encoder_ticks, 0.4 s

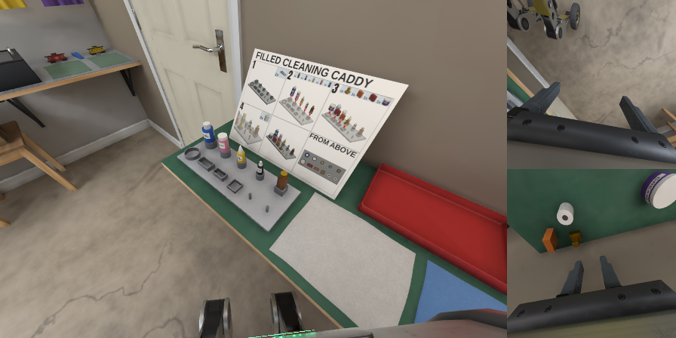R joints 104 133 -87 72 84 -74 -16, 42 -784 109, 31 -33 -89, 74 68 0, 31. L joints -63 83 91 122 102 -115 27, 273 419 205, 0 0 -100, 0 100 0, 110. Torso joints 342. Base. Head -5 48. Camera 119 -7 414, 67 -6 -74, -9 -100 0
3230,3564,1062,2863,3005,1209,1866,31,1333,2988,3080,3434,3214,738,2357,110,342,0,0,2048,1992,2594

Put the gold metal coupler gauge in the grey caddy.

3302,3528,969,2718,3012,1278,1764,31,1333,2988,3080,3434,3214,738,2357,110,342,0,0,2048,1991,2594
